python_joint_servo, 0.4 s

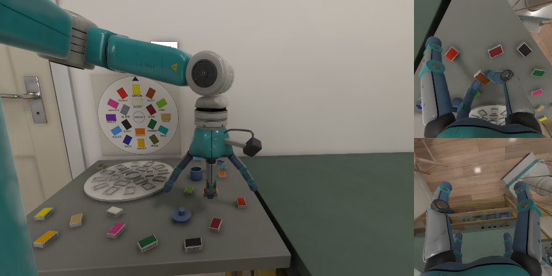R joints 49 98 -26 111 -72 103 122, 360 -454 255, 0 0 -100, 0 100 0, 126, tips 0 -73 123, 72 0 123, 0 72 123, -72 0 123. L joints 63 79 -70 125 -97 78 -69, 366 320 52, 0 1 -100, -64 -77 0, 12, tips 0 13 123, 86 0 117, 0 -13 123, -84 0 118. Torso joints 404. Base. Head 49 15. Camera 139 70 245, 64 73 -25, 75 -66 0
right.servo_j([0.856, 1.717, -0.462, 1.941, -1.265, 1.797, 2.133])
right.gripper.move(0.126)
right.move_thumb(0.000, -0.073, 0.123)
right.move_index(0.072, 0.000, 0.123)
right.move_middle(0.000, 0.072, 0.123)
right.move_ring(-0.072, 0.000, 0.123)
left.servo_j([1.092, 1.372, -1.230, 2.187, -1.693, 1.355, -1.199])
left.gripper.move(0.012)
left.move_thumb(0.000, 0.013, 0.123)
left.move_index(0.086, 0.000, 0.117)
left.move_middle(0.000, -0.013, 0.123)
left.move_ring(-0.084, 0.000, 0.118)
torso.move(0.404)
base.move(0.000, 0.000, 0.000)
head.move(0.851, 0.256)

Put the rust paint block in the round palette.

left.servo_j([0.969, 1.614, -1.196, 2.005, -1.572, 1.236, -1.264])
left.gripper.move(0.000)
left.move_thumb(0.000, 0.004, 0.118)
left.move_index(0.080, 0.000, 0.120)
left.move_middle(0.000, 0.000, 0.115)
left.move_ring(-0.076, 0.000, 0.122)
